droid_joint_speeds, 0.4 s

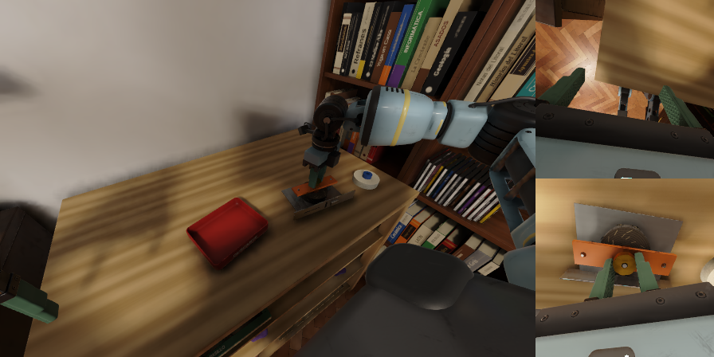R joints 140 70 -110 101 -85 84 -162, 499 -430 64, 1 0 -100, 19 -98 0, 30. L joints 135 47 -86 118 -77 97 -107, 441 193 159, 0 0 -100, 0 -100 0, 110. Torso joints 314. Base. Head -35 40. Camera 212 -49 445, 63 -44 -64, -57 -82 0

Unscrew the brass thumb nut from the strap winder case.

[0.00, 0.00, 0.00, -0.01, 0.01, 0.01, -0.01, 0.62, 0.00, 0.00, 0.00, 0.00, 0.00, 0.00, 0.00, 0.00, 0.000, 0.000, 0.000, 0.000, 0.00, 0.00]
